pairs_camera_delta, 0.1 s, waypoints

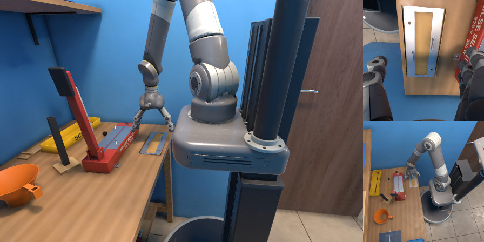R -136 26 923, -1 90 43, -99 -7 11, 148, tips 0 -87 178, 30 91 178, 0 84 180, -30 92 178. Base. Camera 511, -1 -90 -43

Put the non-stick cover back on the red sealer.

grip=+4 thumb thumb_x=+0 thumb_y=-3 thumb_z=-2 index index_x=+0 index_y=-3 index_z=+0 middle middle_x=+0 middle_y=+3 middle_z=-2 ring ring_x=+0 ring_y=-3 ring_z=+0 | base forward=+1 left=+0 turn_left=+0.0
